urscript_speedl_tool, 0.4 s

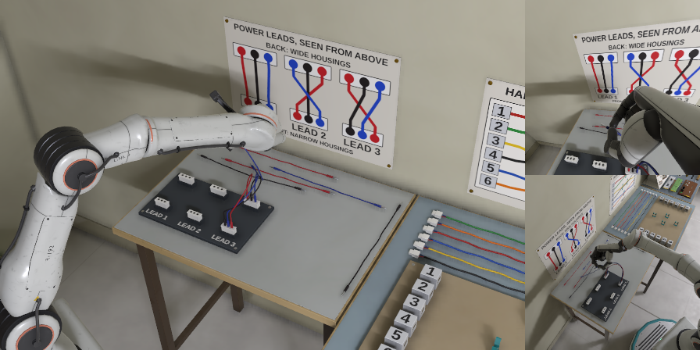R -130 1057 1408, -52 77 37, 61 2 80, 0, tips 24 56 155, 26 76 157, 9 64 89, -14 61 79, -31 59 72. Base. Camera 2030, -4 64 77, 100 6 0

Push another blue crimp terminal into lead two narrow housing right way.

speedl(in_tool([-0.035, -0.084, 0.066, 0.59, -1.02, 0.21]), a=5)
rq_move(254)
set_thumb([0.000, 0.000, 0.000])
set_index([0.000, 0.000, 0.000])
set_middle([0.000, 0.000, 0.000])
set_ring([0.000, 0.000, 0.000])
set_little([0.000, 0.000, 0.000])
set_base([0.000, 0.000, 0.000])
